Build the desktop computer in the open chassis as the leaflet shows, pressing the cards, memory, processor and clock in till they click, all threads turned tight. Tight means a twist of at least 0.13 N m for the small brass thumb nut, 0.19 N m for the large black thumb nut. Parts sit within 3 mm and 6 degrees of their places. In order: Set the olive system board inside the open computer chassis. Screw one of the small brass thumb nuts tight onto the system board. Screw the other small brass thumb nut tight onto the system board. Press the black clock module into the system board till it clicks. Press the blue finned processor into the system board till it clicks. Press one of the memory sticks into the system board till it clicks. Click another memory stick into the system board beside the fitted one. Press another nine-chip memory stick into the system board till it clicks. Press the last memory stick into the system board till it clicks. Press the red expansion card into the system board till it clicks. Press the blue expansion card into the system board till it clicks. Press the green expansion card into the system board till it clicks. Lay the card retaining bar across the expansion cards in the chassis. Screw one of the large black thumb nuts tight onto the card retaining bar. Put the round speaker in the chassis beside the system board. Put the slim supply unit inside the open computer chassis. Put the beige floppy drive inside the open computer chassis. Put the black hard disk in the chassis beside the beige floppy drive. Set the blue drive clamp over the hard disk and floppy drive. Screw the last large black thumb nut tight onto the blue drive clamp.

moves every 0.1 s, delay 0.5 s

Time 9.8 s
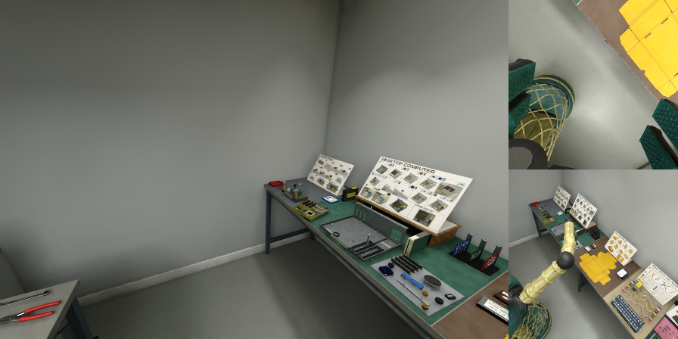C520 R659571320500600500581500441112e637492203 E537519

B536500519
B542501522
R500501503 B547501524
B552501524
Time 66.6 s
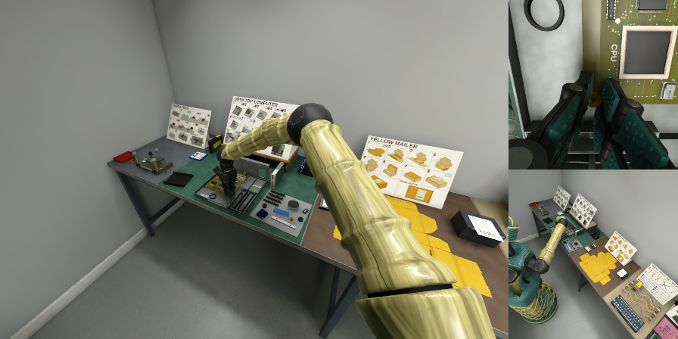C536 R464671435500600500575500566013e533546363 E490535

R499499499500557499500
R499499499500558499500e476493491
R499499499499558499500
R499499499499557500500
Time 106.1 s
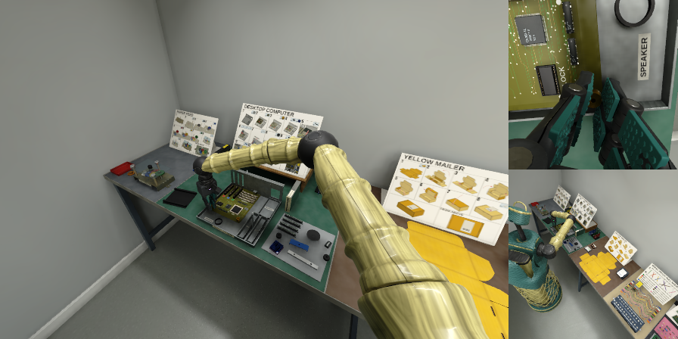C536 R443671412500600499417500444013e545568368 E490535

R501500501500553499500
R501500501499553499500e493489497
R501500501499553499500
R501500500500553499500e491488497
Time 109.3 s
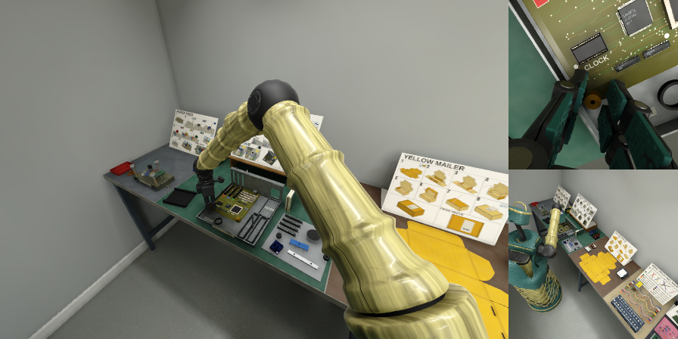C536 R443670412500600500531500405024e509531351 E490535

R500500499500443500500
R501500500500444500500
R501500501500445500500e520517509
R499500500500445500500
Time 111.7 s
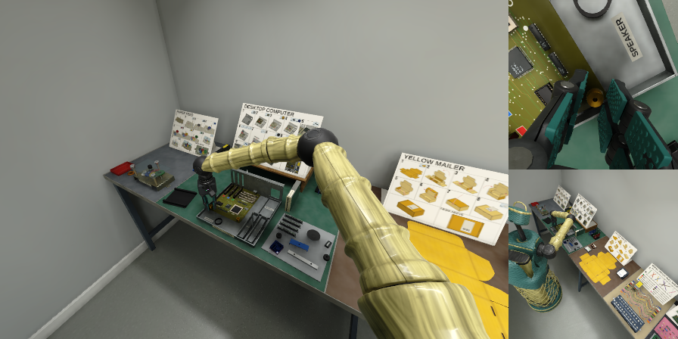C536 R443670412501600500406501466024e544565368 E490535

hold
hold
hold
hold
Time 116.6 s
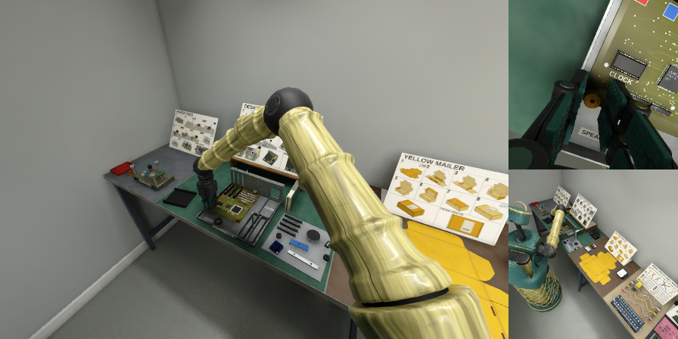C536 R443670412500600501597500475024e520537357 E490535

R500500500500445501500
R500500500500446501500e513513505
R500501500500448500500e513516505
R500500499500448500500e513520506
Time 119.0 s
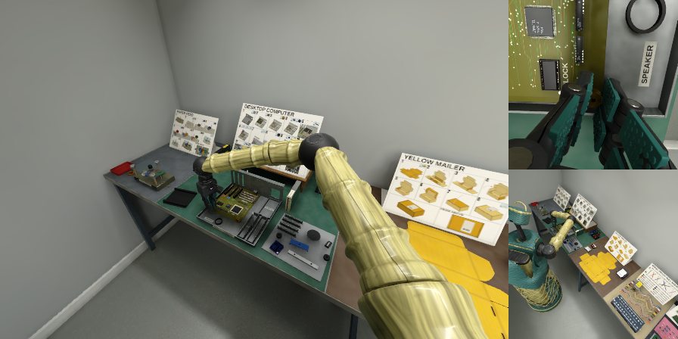C536 R443671412500600500432500427013e546570368 E490535

R501500501500552500500
R501499501500553499500e495488498
R501499501500554499500
R501499501500553499500e495489498
R501499501500553499500
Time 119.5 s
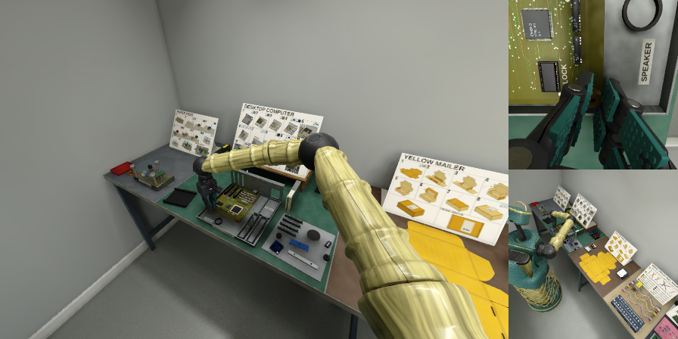C536 R443671412500600499423500436013e546569368 E490535

R501499501500554499500e493489498
R501499500500554499500
R501499500500553499500e493487497
R501499500500553499500
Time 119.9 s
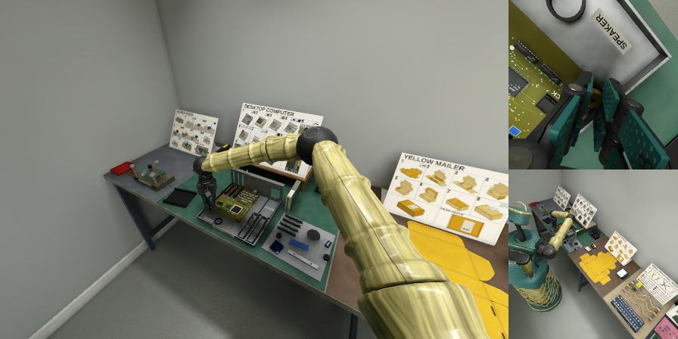C536 R443670412500600499400500509013e543563368 E490535

R501499501499554499500e492489497
R501499501499554499500
R501499500500554499500e489486496
R501499500500553499500
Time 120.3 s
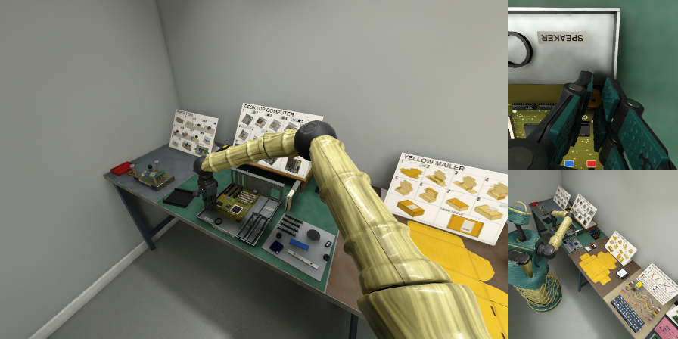C536 R443671412499600499436500577013e541559367 E490535

R501499500500554499500
R501499500500555499500e486484494
R501499500500556499500
R501499500499556499500e484485493
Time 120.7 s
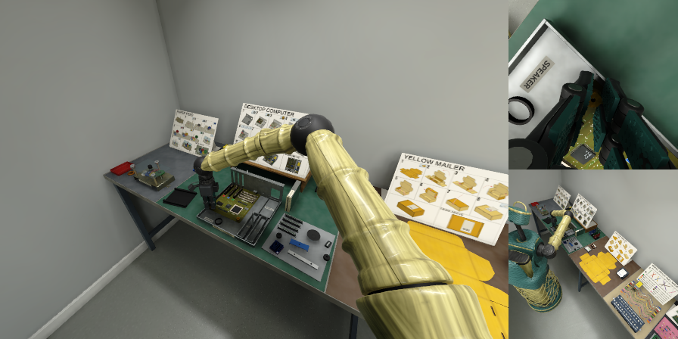C536 R443671412499600499510501600013e537554365 E490535

R501499500499556499500
R501499500500555499500e482485492
R501500500500556499500
R501500500500557499500
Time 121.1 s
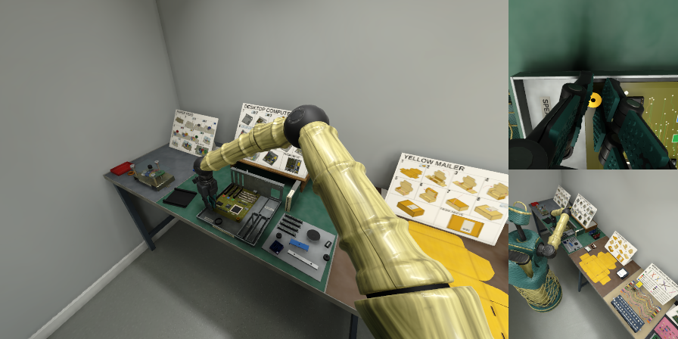C536 R443671412499600500578501562013e532547363 E490535

R501500500500558499500e474485488
R501500500500559499500
R501500500500551499500
R501500500500529499500e487495494
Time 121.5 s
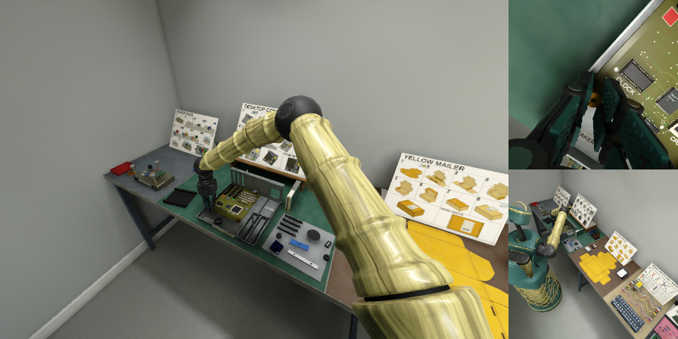C536 R443671412499600500599501484013e525541360 E490535

hold
hold
R501500501500502500511
hold
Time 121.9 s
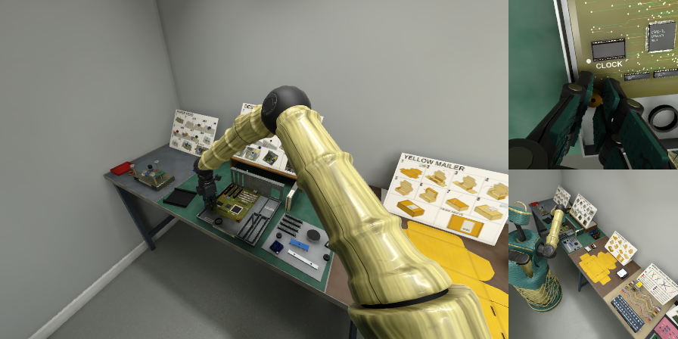C536 R443671412499600500554501416013e515534355 E490535

hold
R501500500
hold
R500497500
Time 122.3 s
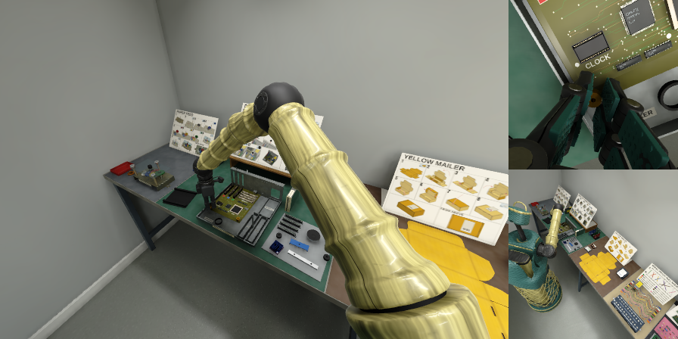C536 R443671412500600500532500405013e512533353 E490535

R499492500
R499486500
R499481499
R500482499
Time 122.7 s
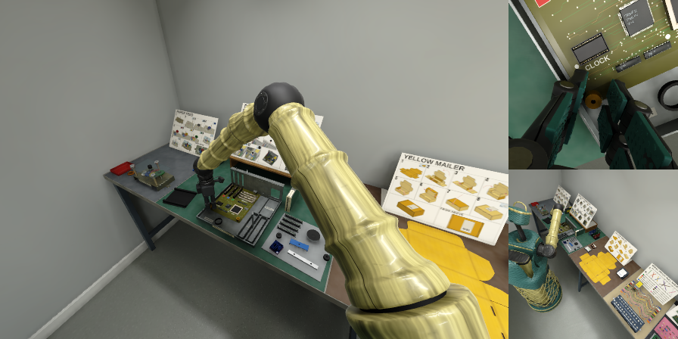C536 R443671412500600500531500405024e512533353 E490535

R500487500
R501494501
hold
hold
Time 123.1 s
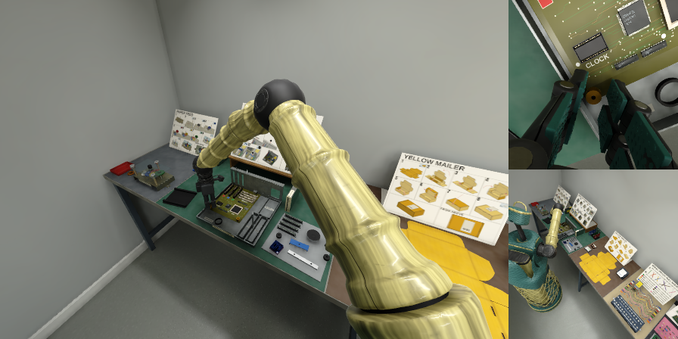C536 R443667412500600500531500405024e512531352 E490535

hold
hold
hold
hold
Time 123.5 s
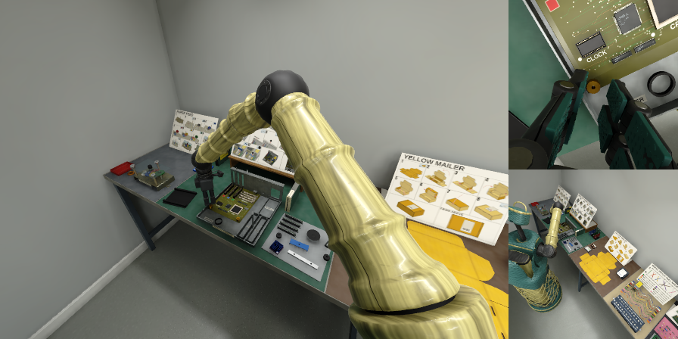C536 R443662412500600500531500405024e513527351 E490535

R499500500
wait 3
R502495499
R505489497500500500531
R515485493500498500500
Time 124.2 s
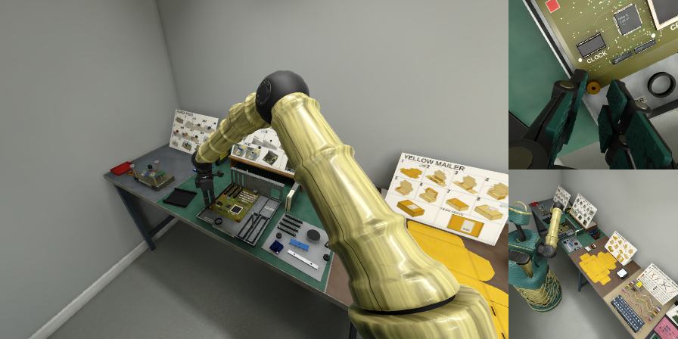C536 R443662412500600500531500405024e513527351 E490535

R527482489500497500500e525476496
R540477485500496500500e536469494
R548473482499495500500
R553472479499494500500
R555473478500494500500e548464484
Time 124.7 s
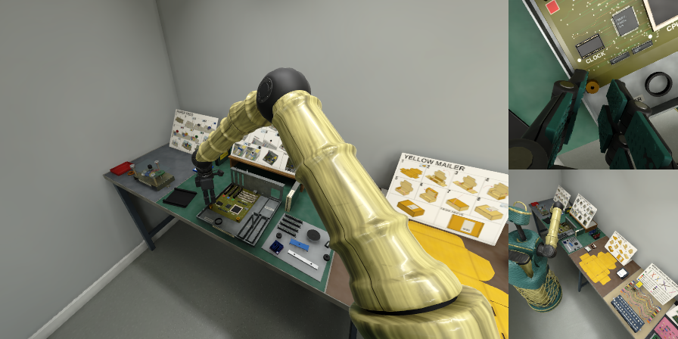C536 R444660411500600500531500405024e514525350 E490535

R557477477500494500500e550468483
R561482477499494499500e550473483
R563489477499494499500e550478483
R562494476499494499500e549483483
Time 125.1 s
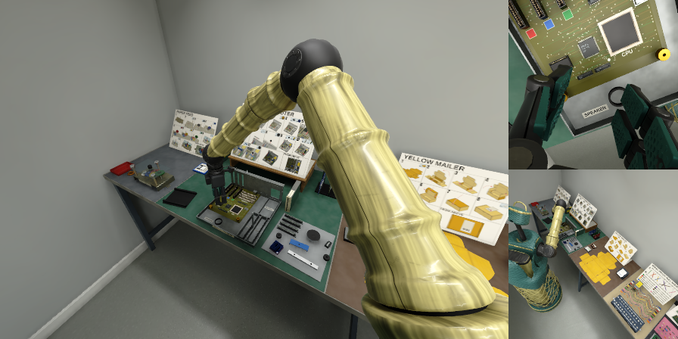C536 R460651406500600500537501407055e528512347 E490535

R562499476499494499500e547486483
R562502476499494499500e546489483
R562505476499494499500e545492484
R562509476499494499500e544495484
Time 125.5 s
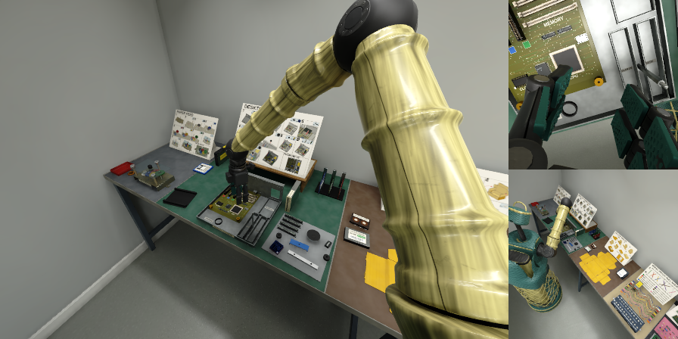C536 R485641396499600501545501411055e550497340 E490535

R561513476500494499500e541498485
R560517477500494499500
R560518477500494499500
R559519477499494499500e537505487
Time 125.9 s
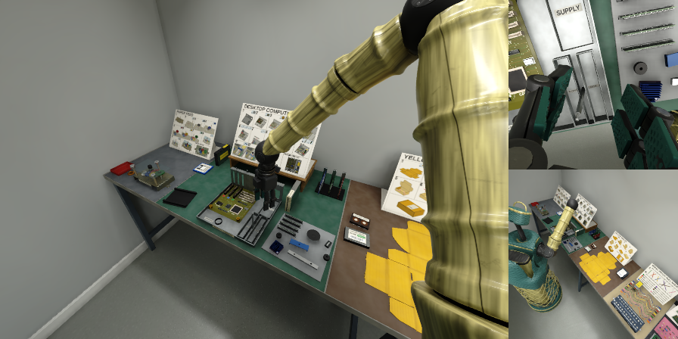C536 R512639386499600501553501415055e571490333 E490535

R557519478499494499500e538508487
R555519479500495499500e534507487
R546515482500496499500e527505488
R535511486500496499500
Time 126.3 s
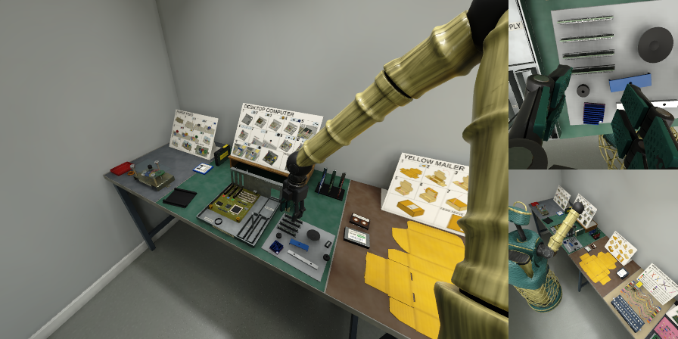C536 R539645376499600501561501421055e589489326 E490535

R524507491500497499500
R514504495
R506502498
hold
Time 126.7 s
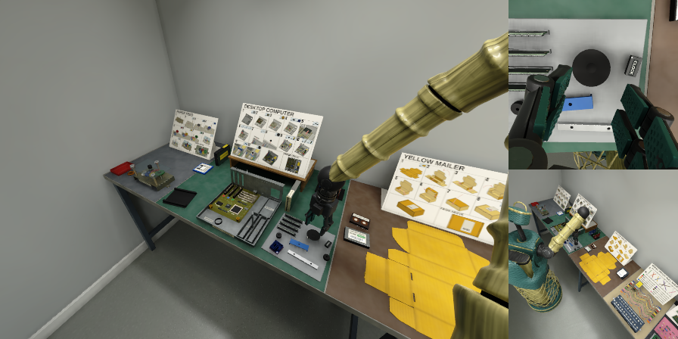C536 R564653367499600500567501426055e606492320 E490535

hold
R500499500
R500500500500500500475
R500504500
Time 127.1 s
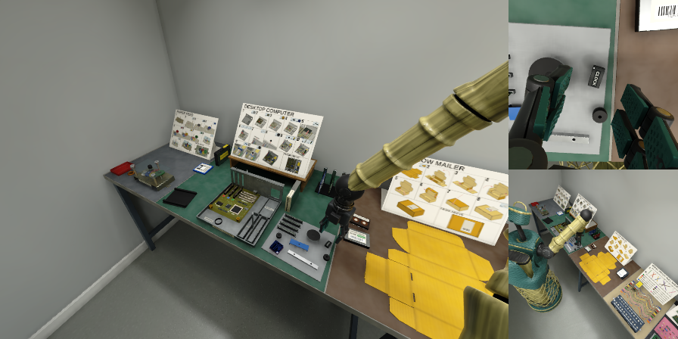C536 R575657363499600500571501429055e613494317 E490535

R500509500
R499517501499499499500e493509515
R499523501e490513521
R500523500500499500500e488512520
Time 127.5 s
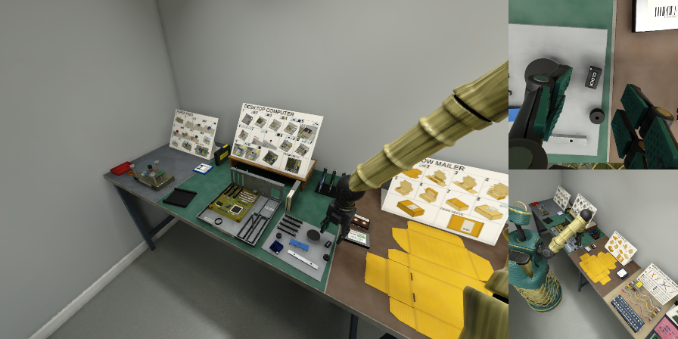C536 R576657363500600500570500429055e613494317 E490535

R500519499e489510517
R499516499e490509514
R499513500e490508512
R500511500e492506510
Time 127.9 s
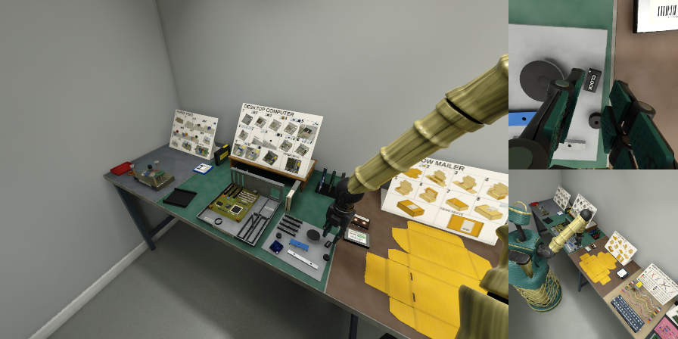C536 R576661363500600500571500429030e611496321 E490535

R500509500e494505508
R500505500e496503505
Re498501501
hold
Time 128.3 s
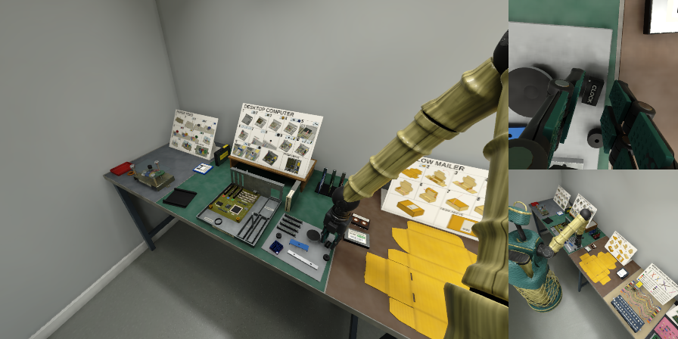C536 R576670363500600499571500430030e606501329 E490535

R499499499500500500483
hold
hold
hold
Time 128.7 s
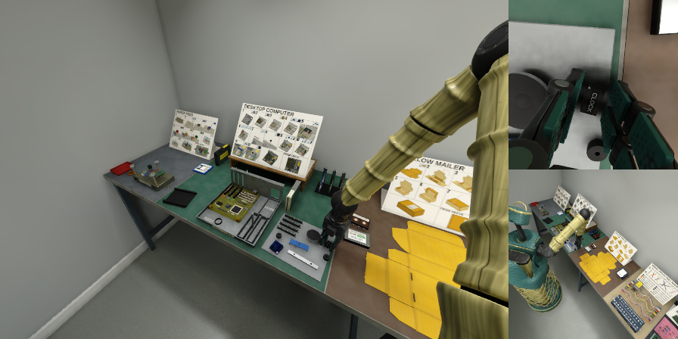C536 R576674363500600499571500430030e604503332 E490535

hold
R500500500500500500495
hold
hold
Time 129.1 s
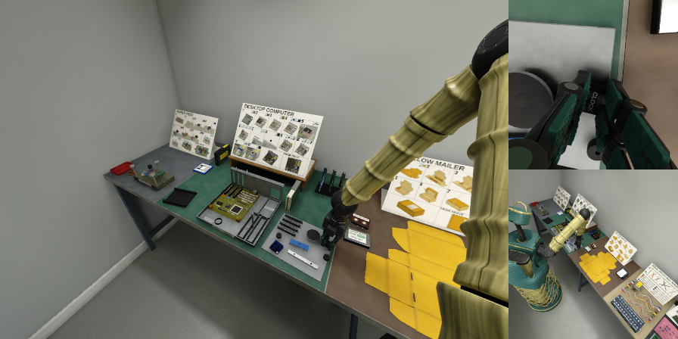C536 R576674363500600499571500430017e604503332 E490535

R500495500
R500488500
R499476499e513487481
R497467500500499499490e517483474
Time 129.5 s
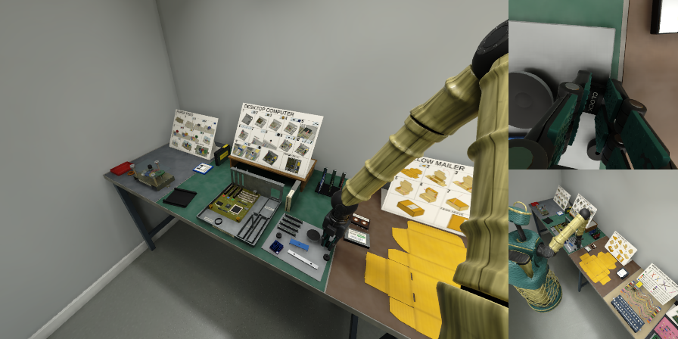C536 R576674363500600499571500430017e604503332 E490535

R484463507500493499500e514485477
R469464514500487500500e507490485
R454471522500481500500e497497499
R446478526500477500500e490505512
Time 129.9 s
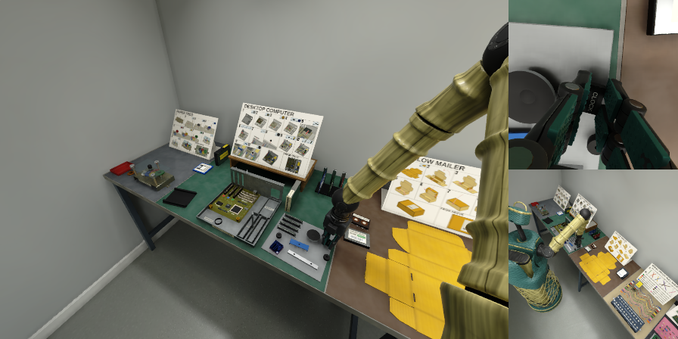C536 R576670363500600499571500430017e605502330 E490535

R442481528500476500500e485508518
R442482527500475501500
R442482527500475501500
R442481528500475501500e479511521
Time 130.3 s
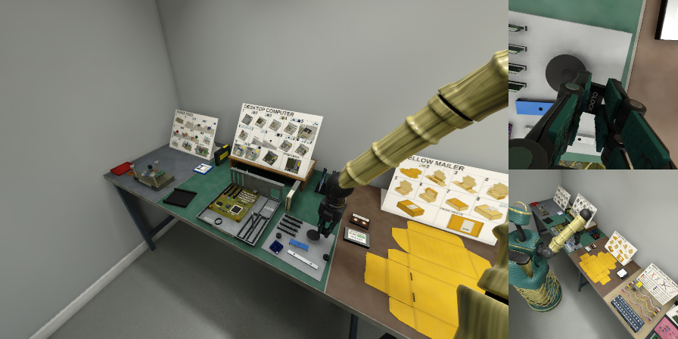C536 R567655367501600500580500440017e610495321 E490535

R441482528500475501500e479513521
R442483527500475501500e476513522
R441487527500475501500e471515524
R440491528501475501500e467518525
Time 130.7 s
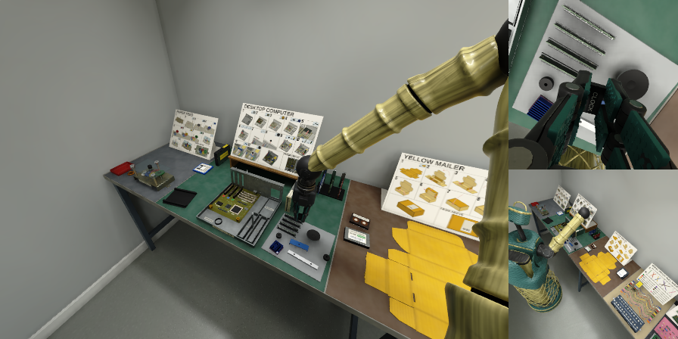C536 R542647378501600500596499474017e603497327 E490535

R440499528501476501500e464522526
R441505528501475501500e462527528
R443514528501475500500e459532529
R444522528501475500500
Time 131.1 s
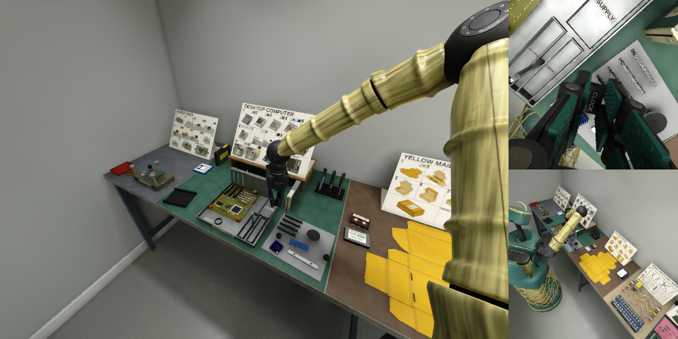C536 R517639390501600500599499511017e593502336 E490535

R444527527501475501500
R446529526501476501500e457542523
R448529525501476501500e458544520
R453530523501478501500e459543516
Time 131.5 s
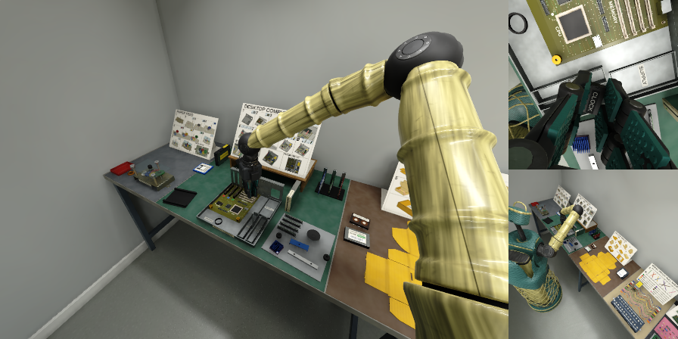C536 R491639402501600500588500547017e577512348 E490535

R465531517501484501500e468536511
R478531510501490500500e477530508
R490524505
R497517502501499500500
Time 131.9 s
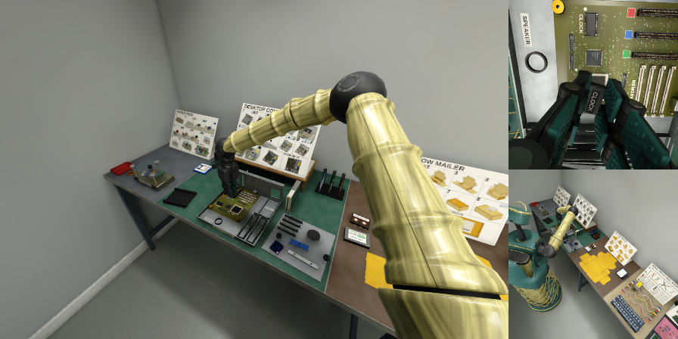C536 R467650413501600499565500576017e557528359 E490535

R500508500
hold
hold
R502500501
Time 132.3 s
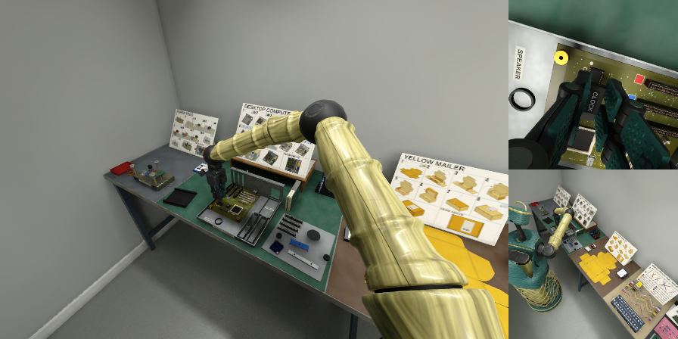C536 R453663419501600499547500588017e543545364 E490535

hold
R500503500
R500507499500500501500
R500509499
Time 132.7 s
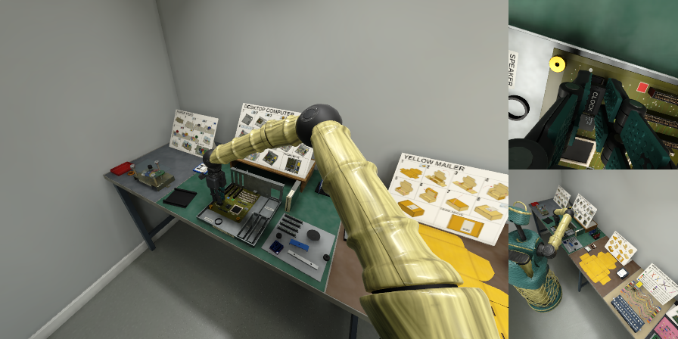C536 R452666419500600500547500588017e541548365 E490535

R500510500
R500509500
R500508500
hold
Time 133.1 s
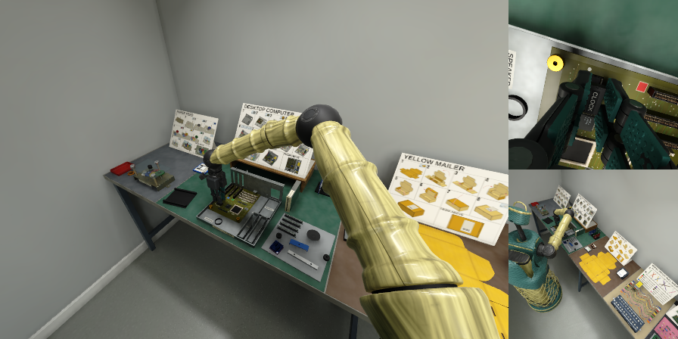C536 R453667419500600500547500588017e541548365 E490535

hold
hold
R501505500
R501508500
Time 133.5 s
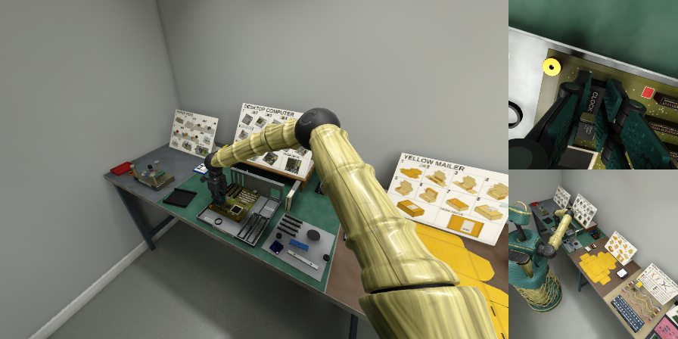C536 R453671419500600500547500588017e540550365 E490535

R501511500
R501515500
R501518500
R501520500e499512502
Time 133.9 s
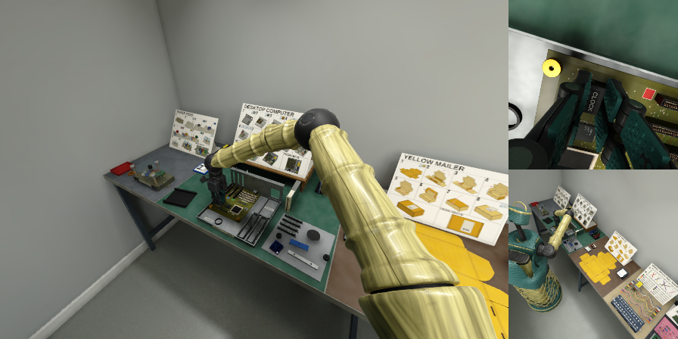C536 R453671419499600500547500588017e540551365 E490535

Re499513503
hold
hold
R502514500
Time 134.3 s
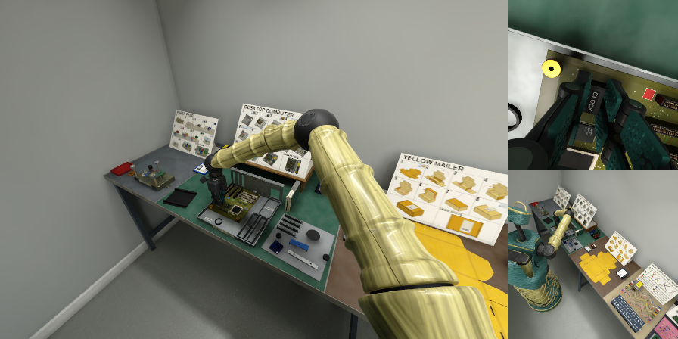C536 R452672420499600500547500588017e540551366 E490535

R502509500
R502503500
R501498500
R501497500
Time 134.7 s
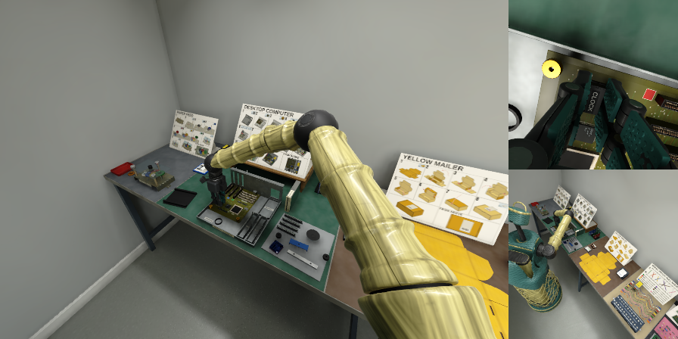C536 R452672420499600500547500588017e539552366 E490535

hold
hold
R501497500500500500510
hold
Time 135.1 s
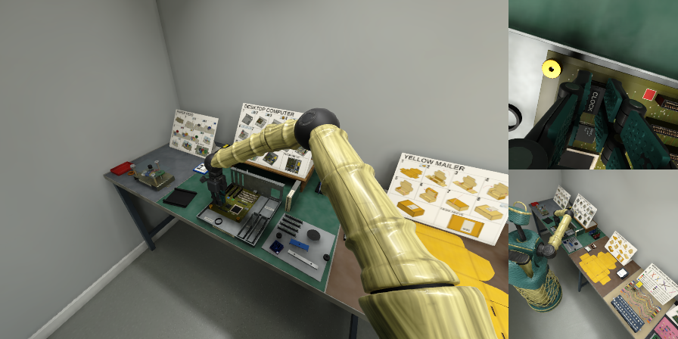C536 R453671419499600500547500588017e540550365 E490535

hold
hold
R499497500
R499492500
R499483500e505494499
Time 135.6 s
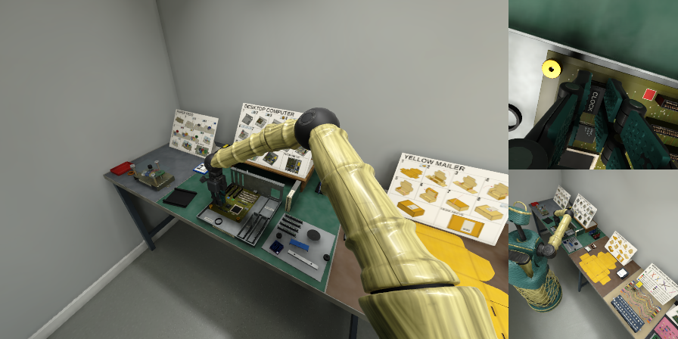C536 R453671419500600500547500588020e540550365 E490535

R500475499
R501474499
R500480499
R500489500
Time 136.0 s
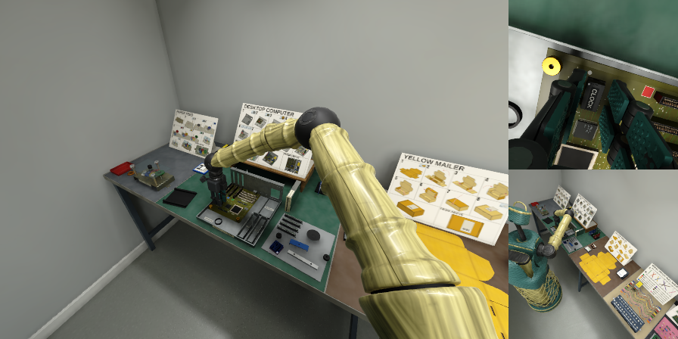C536 R453670419500600500547500588027e540550365 E490535

hold
hold
hold
hold
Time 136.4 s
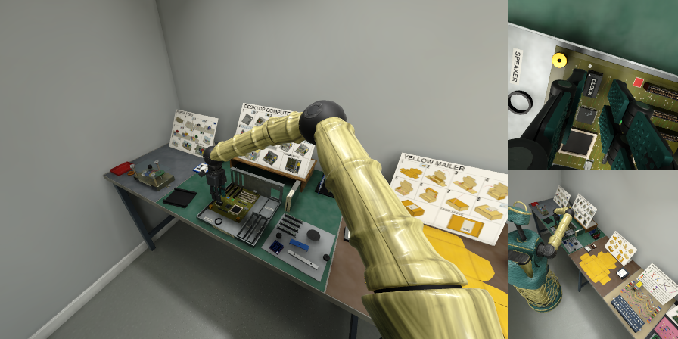C536 R453661419499600500547500588027e542544364 E490535

R503497496500498500528
R507494493500496500500
R514488487500492500500
R521483480500488499500e527483495
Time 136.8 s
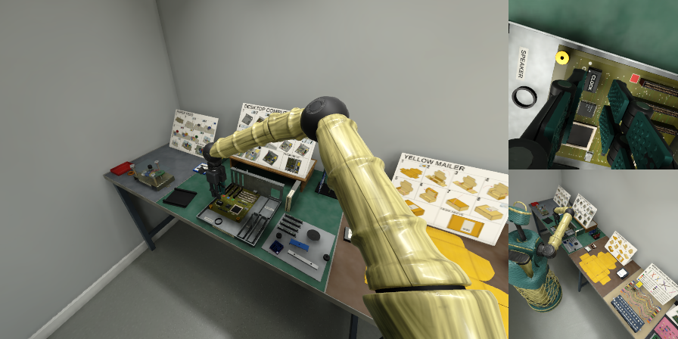C536 R453658419499600500547500588027e543543363 E490535

R529477473500484499500e538478492
R535474468500480500500
R540473463499478500500
R543476460499476499500e552477484
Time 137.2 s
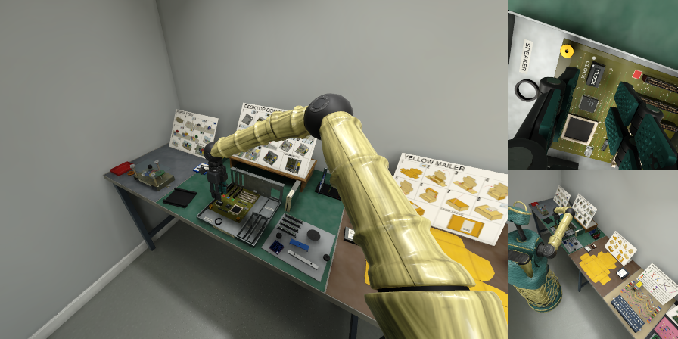C536 R455656417499600500543500590052e545541363 E490535

R545482458499476499500e555483483
R547488457499476499500e555488481
R548494457499476499500e554492480
R548499456499476499500e554495479
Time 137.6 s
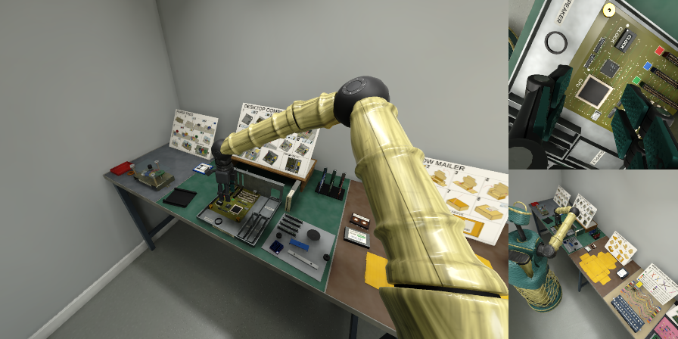C536 R468646405500600501518499598055e560531360 E490535

R548504456499476499500e552501479
R546510457499475499500e549506480
R542520461499475499500e543511484
R537528466499477499500e534516489
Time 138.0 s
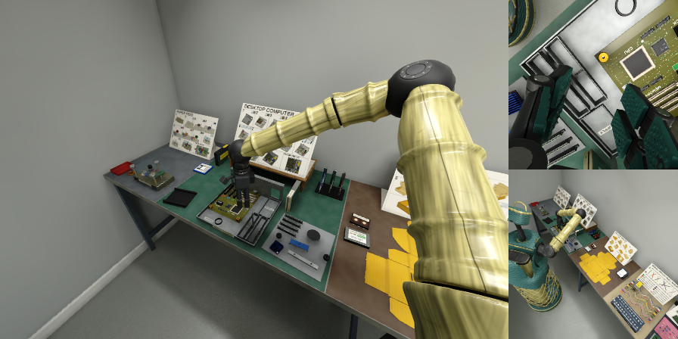C536 R488639388500600501482499598055e584522352 E490535

R528530474499481499500e524517494
R519527482499485500500
R511520488499490500500
R506512493500495499500
